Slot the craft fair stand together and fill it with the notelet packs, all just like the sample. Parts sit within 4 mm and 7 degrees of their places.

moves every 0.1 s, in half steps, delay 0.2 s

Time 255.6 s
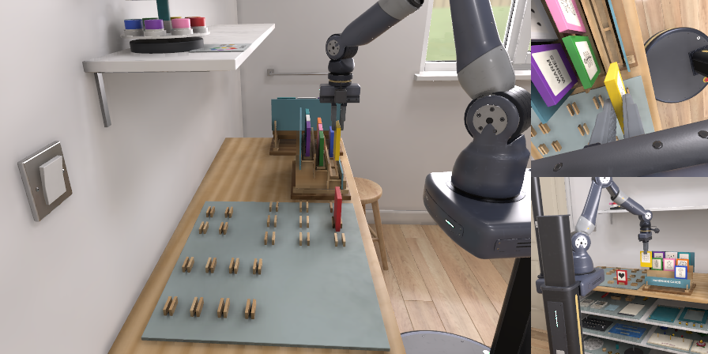C524 R556589537499600499600501492011e602477488

R508534590
R504538588
R502542577
R502544561
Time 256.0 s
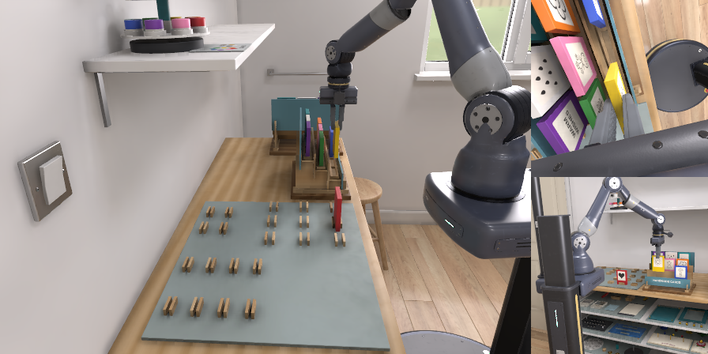C524 R558595557500600499600500492011e598484501

R502536539
R499524518
R499512504
hold
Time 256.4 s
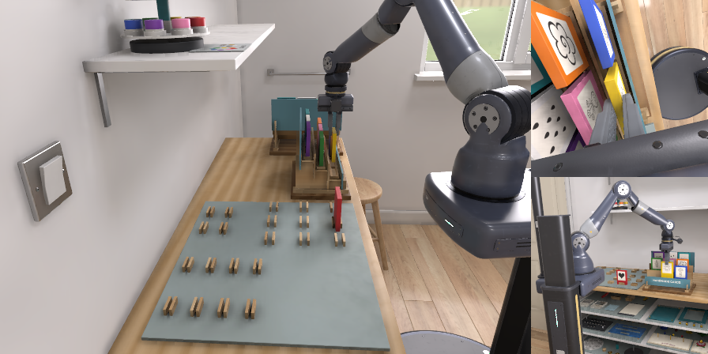C524 R558604569500600499600500492011e595493513

hold
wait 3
R500498498
R499498496
hold
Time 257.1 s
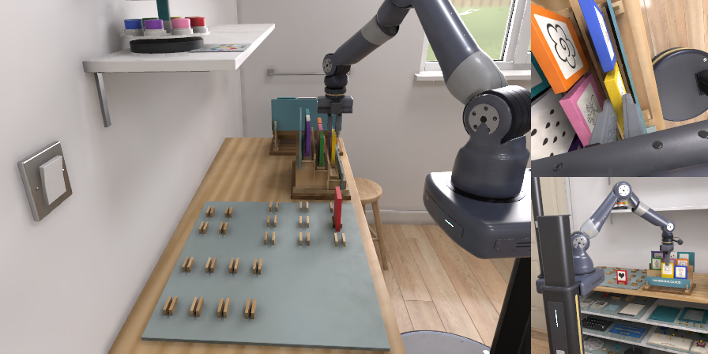C524 R558605569500600499600500492011e595494514

R500498498
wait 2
R502502498
R502506498500502500500
R502508498
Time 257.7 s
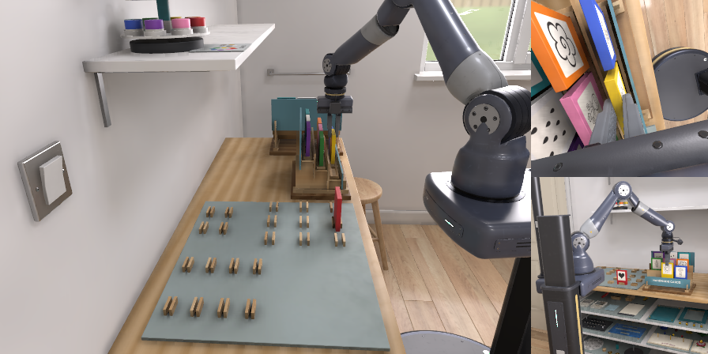C524 R557605568499600499600500492011e595494513

R500506500
R502506500
R502506498
R502506498
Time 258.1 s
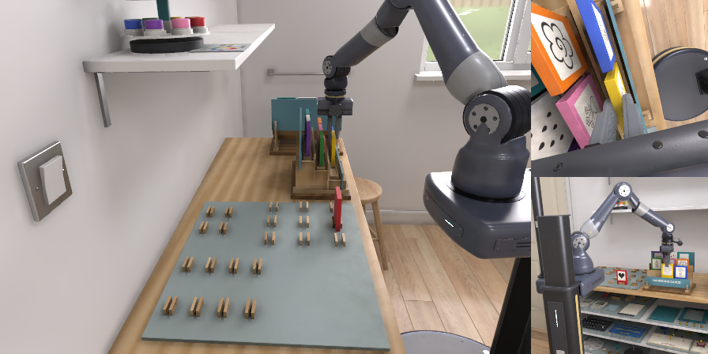C524 R557607569500600499600500492011e594495514

R502506498
R502506498
R502504498
R500502498
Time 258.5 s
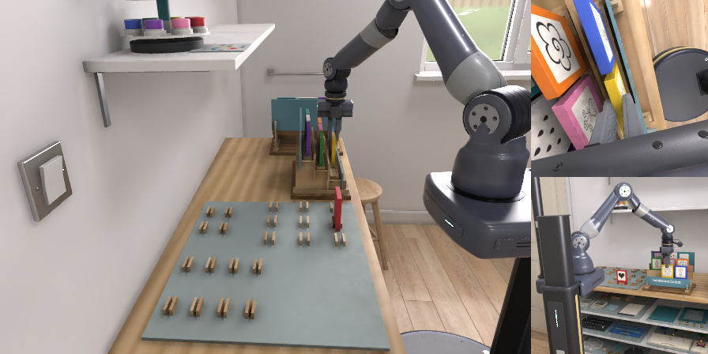C524 R558608568499600499600501492011e594495515

hold
hold
R500502498500500500509
hold
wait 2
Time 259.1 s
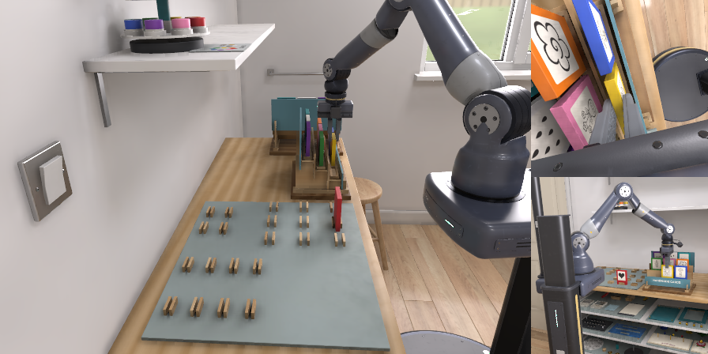C524 R558609568500600499600500492016e594496515

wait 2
R502488500
R502478500
R500470498
R501468496
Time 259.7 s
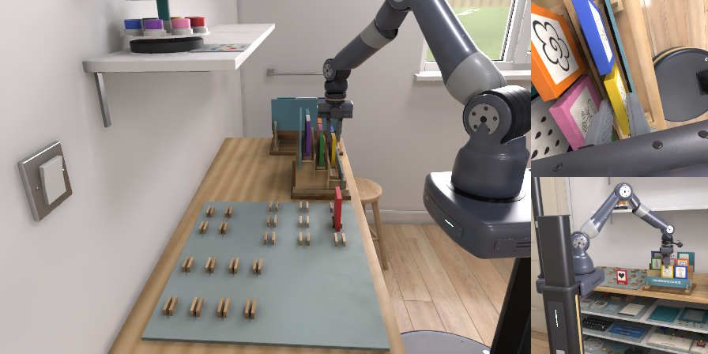C524 R558608568500600499600500492020e594495515

R501472494
R500474486500500500506
R497480465
R493484444
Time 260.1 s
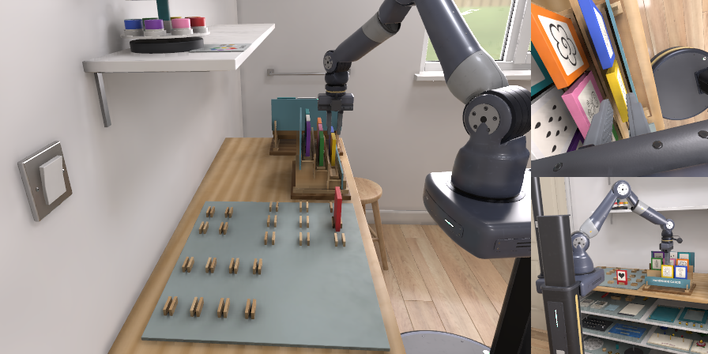C524 R558602568499600499600501492020e596492512

R492490424
R492494412
R491500403
R489504403
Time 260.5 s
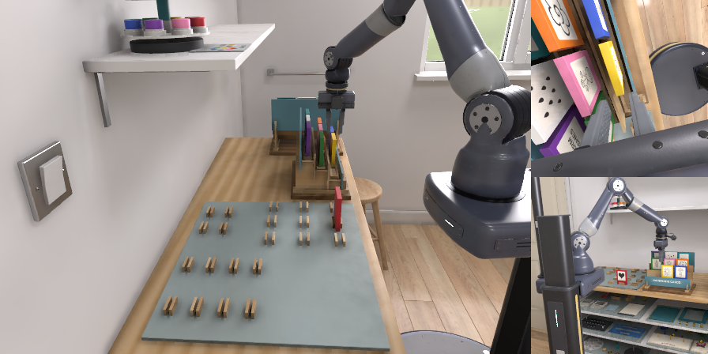C524 R557599557499600499600500492026e597487505

R489510403
R491516403
R491522405500498500500
R489526405
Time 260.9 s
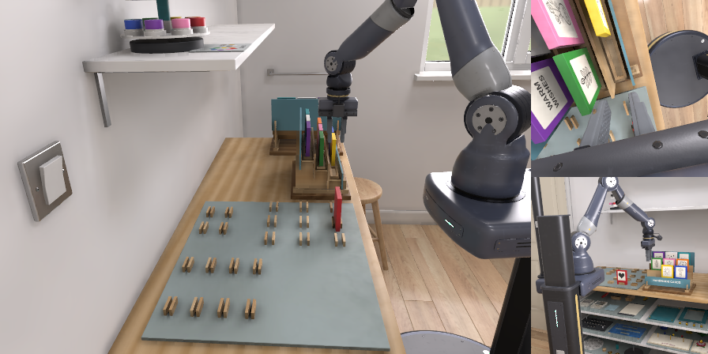C524 R555600536500600500600500492026e597481494

R489528403
R491530405
R491530405
R490530407
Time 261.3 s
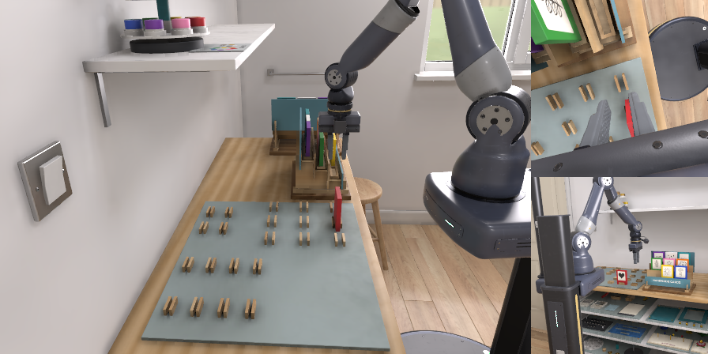C524 R552605515500600500600500492026e594479485

R492528420
R494524436
R496516459
R499510482
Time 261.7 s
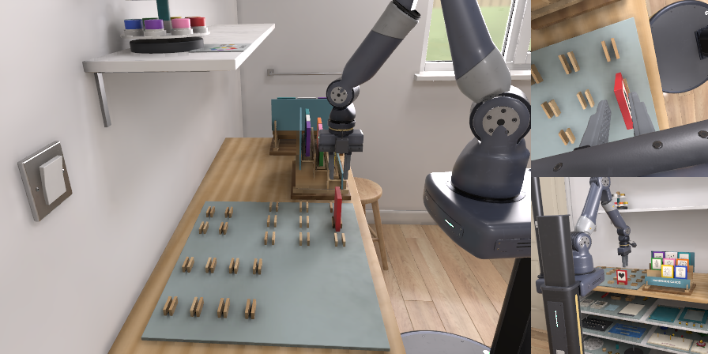C524 R551612495500600500600500492026e588480479

R501504494498500500500
hold
hold
hold
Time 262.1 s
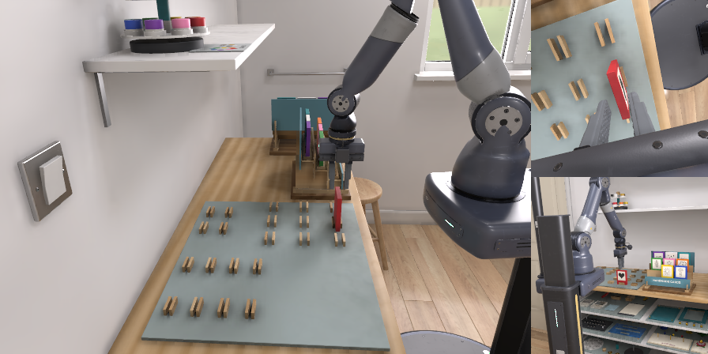C524 R550615489500600500600500492026e586481477

hold
R502500502
hold
R502500502
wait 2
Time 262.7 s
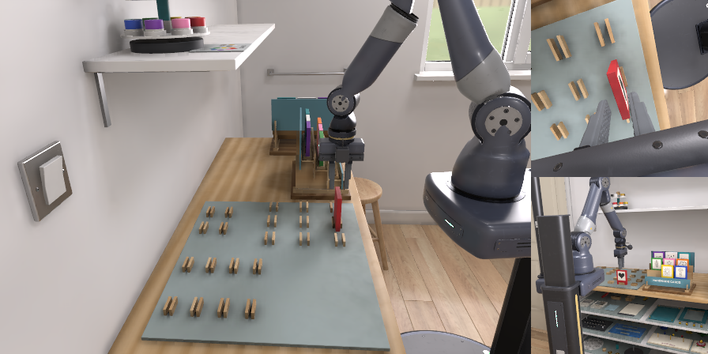C524 R550615490500600499600500492026e586481477

hold
R500520500
R500538500
R498534500
R500522500500498502500
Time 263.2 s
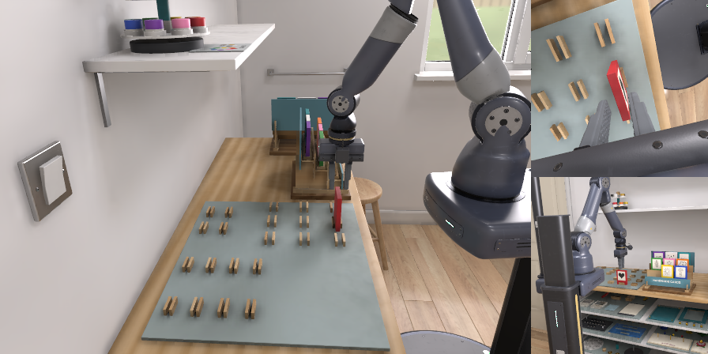C524 R550617490500600499600500492026e584482477

R502512500
hold
hold
R500498500500500500483
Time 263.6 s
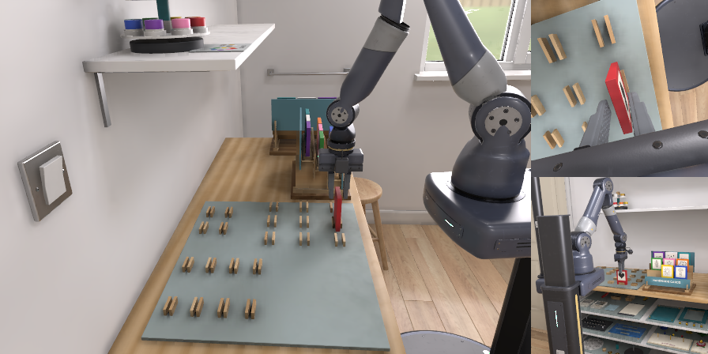C524 R550622490499600499600500493026e580485479

hold
hold
hold
hold
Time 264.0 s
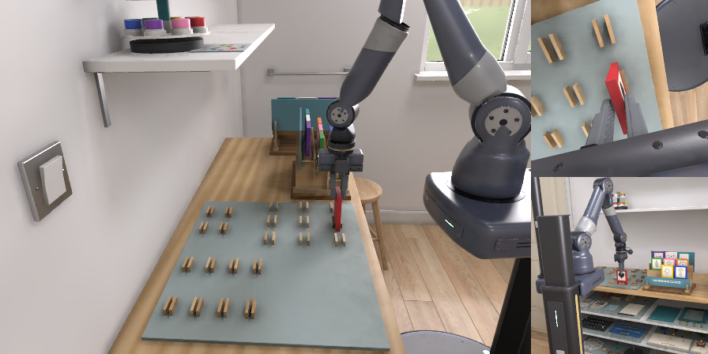C524 R550622490500600499600500493012e580485479

hold
R502480500
R502458500
R503446505
R508446511
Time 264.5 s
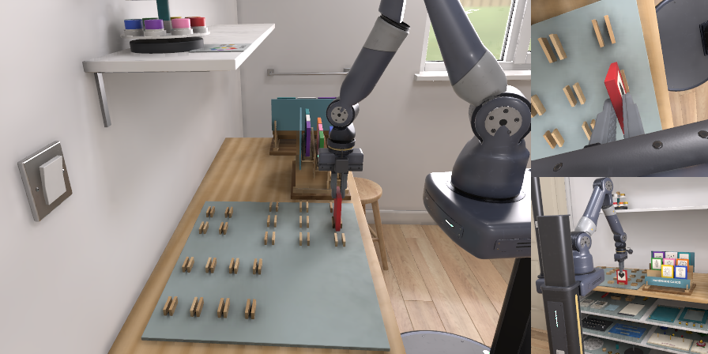C524 R550621490500600499600500493011e581484479

R517446531
R526448551
R535452572
R537456585
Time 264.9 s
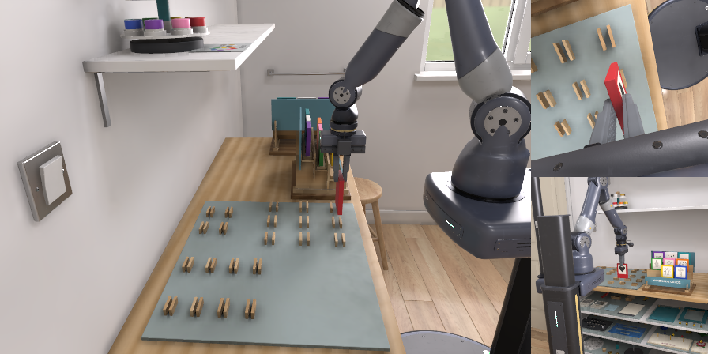C524 R552609493499600499600500493011e592478477

R534462594
R525470597500502498500
R514478601
R504488602
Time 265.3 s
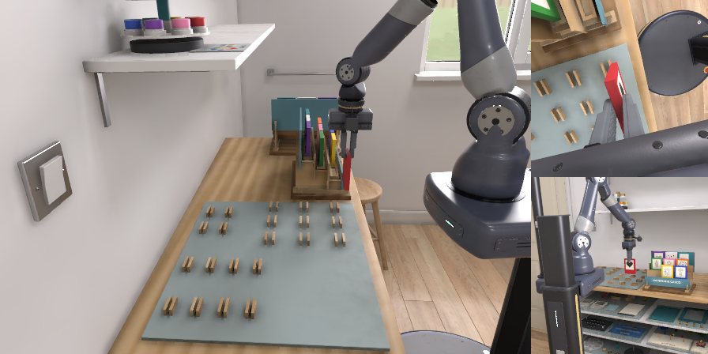C524 R559599511499600499600501493011e602475480

R492498600502500500500
R485504597
R483514582
R485520567
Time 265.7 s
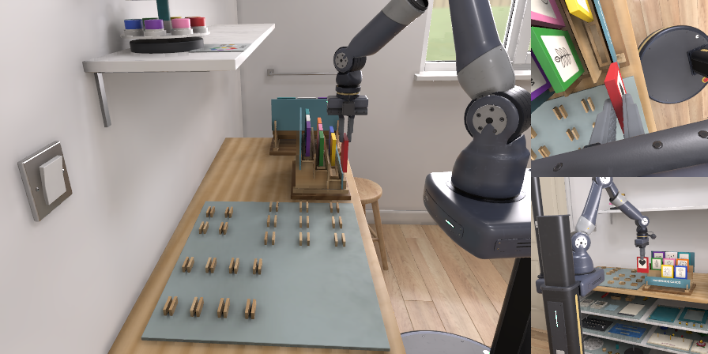C524 R560596533499600499600501492011e601478490

R489526541
R495528519
R499524506
R500516500
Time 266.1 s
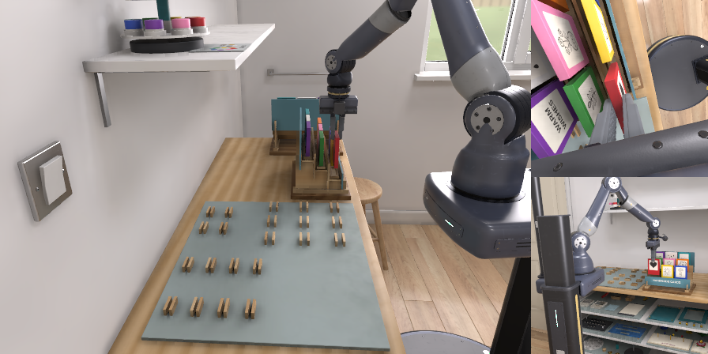C524 R556601547500600499600500492011e596484500

R500508498
hold
hold
hold
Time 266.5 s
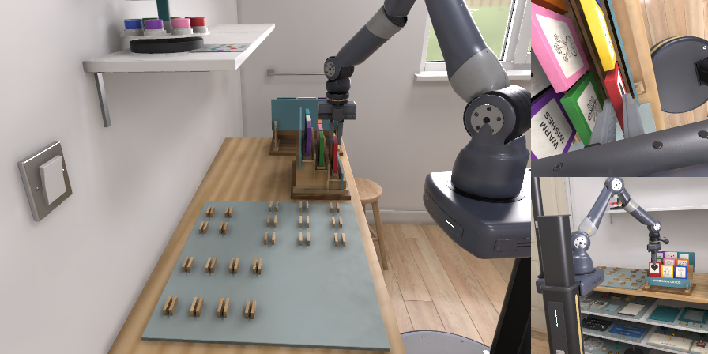C524 R556605548499600499600501492011e595486503

hold
hold
hold
R500498498
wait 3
R502500498
R502506498
R502508498500502500500
R500508500
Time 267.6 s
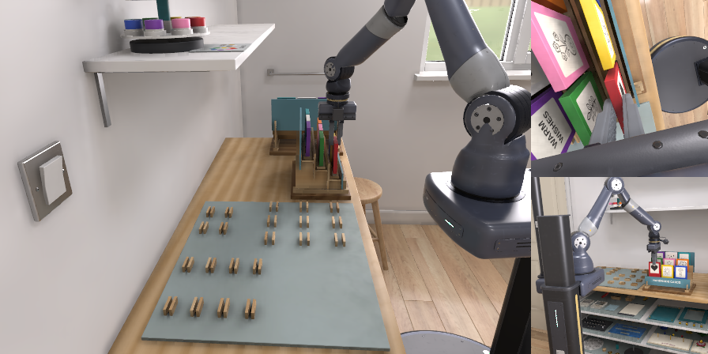C524 R556605548499600499600501492011e595486502

R500506500
R500506500
R502506498
R502508498498500502500
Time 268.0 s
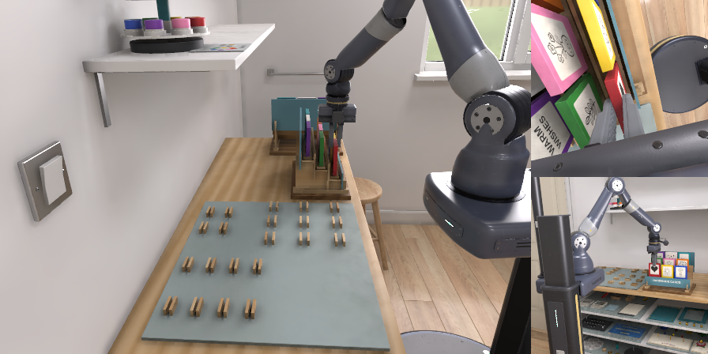C524 R556607548499600499600500492011e594487503

R502508498
R502506498
hold
hold
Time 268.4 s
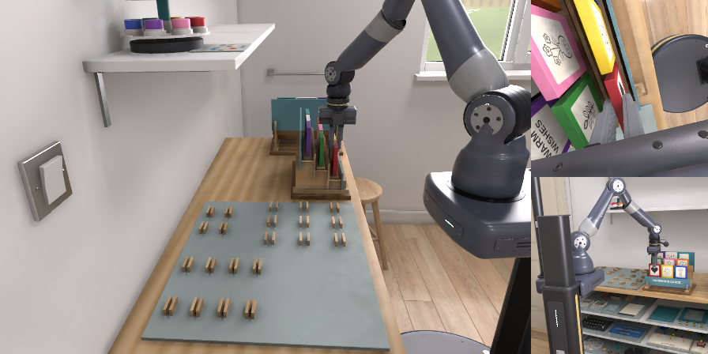C524 R556608548499600498600501492011e594488504

R500502498500500500509
hold
hold
hold
hold
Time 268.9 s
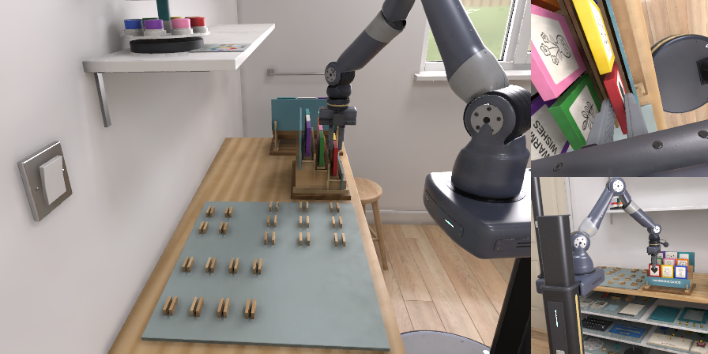C524 R556609548499600499600501492020e594488504

hold
R502482500
R502464498
R503452496
R507450493
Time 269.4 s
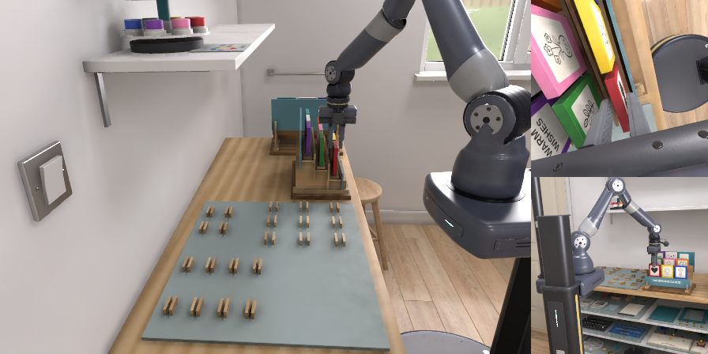C524 R556606548499600498600501492020e594488504

R517448482
R529450472
R537452461
R544454454500500498540
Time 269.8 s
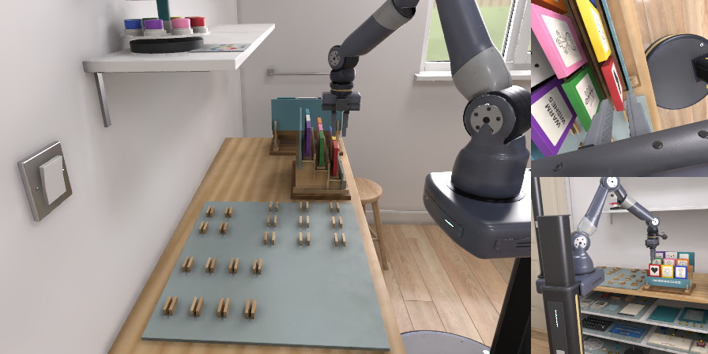C524 R559596546498600499600501492020e599482498

R546456453500500498540
R548460455498500500540
R548464453498500500538
R544468454
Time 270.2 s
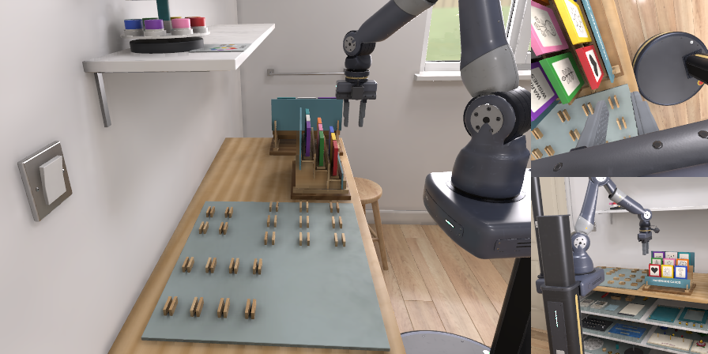C524 R568586536499600499600501492036e608475487

R539472460
R531476469
R519484481
R509490491
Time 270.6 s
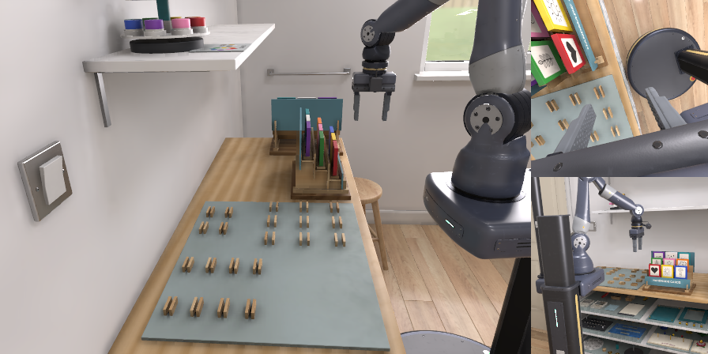C524 R578579527499600499600501492070e618470475

hold
R500498498
R500500500
hold
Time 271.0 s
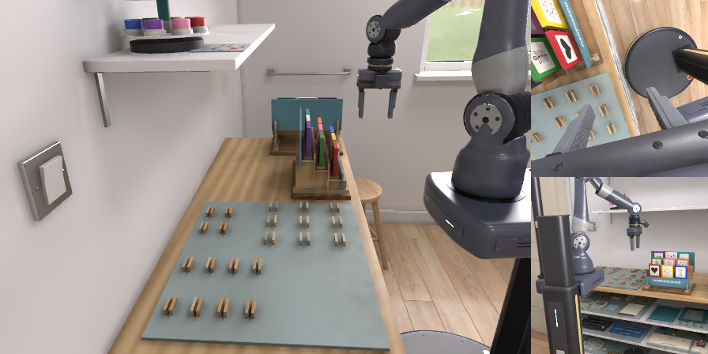C524 R580577525499600498600501492070e621469471

hold
hold
hold
hold
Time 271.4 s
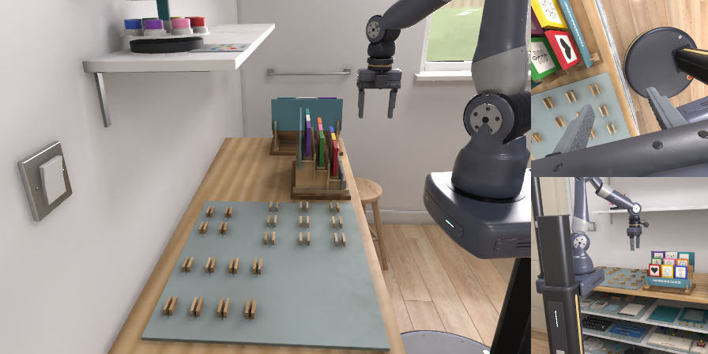C524 R580577525499600498600501492070e621469471

hold
hold
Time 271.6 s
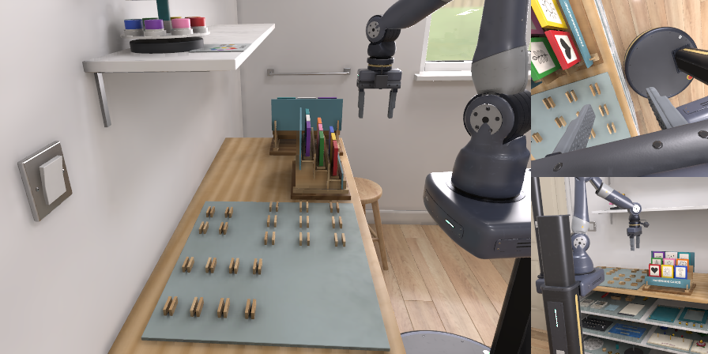C524 R580577525499600498600501492070e621469471

hold
R500500500
hold
hold
hold
R500500500
done
